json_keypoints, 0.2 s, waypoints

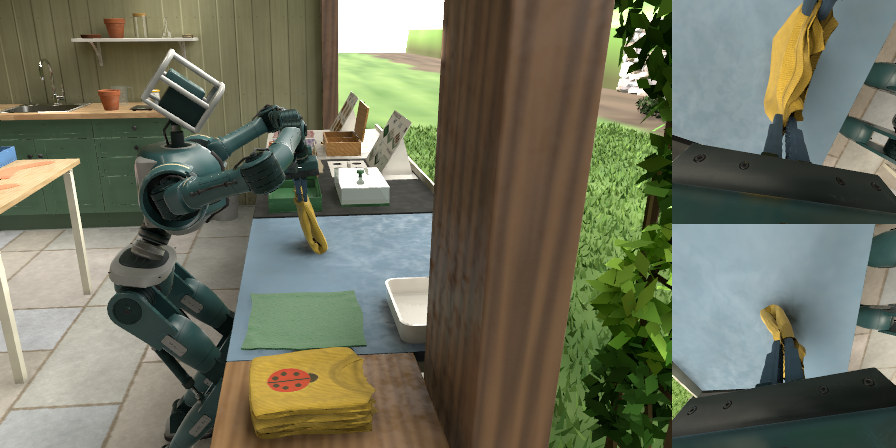R 392 -69 987, 9 15 -98, -99 -5 -10, 5. L 383 65 988, 12 -13 -98, -99 -9 -11, 6. Base. Camera 372 -1655 1454, 7 94 -33, 100 -8 -1
{"right": {"points": [380.7, -86.7, 1104.7, 404.1, -68.3, 987.8, 379.7, -69.6, 985.3]}, "left": {"points": [368.2, 80.2, 1106.4, 370.0, 63.9, 986.8, 395.9, 66.3, 989.7]}, "base": [0.0, 0.0, 0.000]}

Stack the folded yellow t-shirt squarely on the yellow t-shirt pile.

{"right": {"points": [381.4, -86.9, 1123.0, 399.9, -68.5, 1005.4, 380.0, -69.9, 1003.8]}, "left": {"points": [367.8, 80.9, 1124.7, 368.4, 64.6, 1005.2, 392.4, 67.0, 1007.4]}, "base": [0.1, 0.0, 0.000]}
